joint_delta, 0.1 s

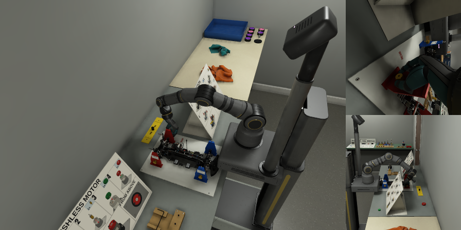R joints -16 58 -27 74 41 85 148, 495 61 47, 22 44 -87, -97 1 -24, 9, tips 13 24 104, 18 54 105, 5 37 56. Torso joints 583. Base. Camera 68 870 1066, 32 -66 -68, -92 -39 -6

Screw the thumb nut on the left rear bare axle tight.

R451372491723551264368499t501499500i495500500m500500507
